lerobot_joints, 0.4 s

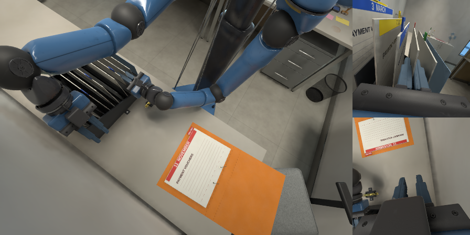R joints -14 81 32 32 -109 -75, 710 52 311, -10 49 -87, 98 19 0, 22. L joints -22 11 106 72 -63 132, 494 -159 183, 17 -98 -5, -97 -17 17, 7. Torso joints 607. Base. Camera 681 260 760, -34 -19 -92, -69 71 11
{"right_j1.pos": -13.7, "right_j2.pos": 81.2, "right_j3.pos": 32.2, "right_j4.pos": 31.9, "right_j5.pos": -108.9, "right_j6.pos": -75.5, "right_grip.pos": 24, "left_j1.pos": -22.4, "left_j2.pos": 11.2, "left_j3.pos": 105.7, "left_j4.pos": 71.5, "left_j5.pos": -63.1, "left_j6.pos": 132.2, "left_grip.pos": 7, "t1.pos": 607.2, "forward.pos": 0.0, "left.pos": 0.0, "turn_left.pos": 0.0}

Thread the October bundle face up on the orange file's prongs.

{"right_j1.pos": -13.7, "right_j2.pos": 81.2, "right_j3.pos": 32.1, "right_j4.pos": 31.9, "right_j5.pos": -108.8, "right_j6.pos": -75.5, "right_grip.pos": 24, "left_j1.pos": -22.3, "left_j2.pos": 12.2, "left_j3.pos": 107.1, "left_j4.pos": 70.5, "left_j5.pos": -63.9, "left_j6.pos": 134.5, "left_grip.pos": 0, "t1.pos": 607.3, "forward.pos": 0.0, "left.pos": -0.2, "turn_left.pos": 0.0}
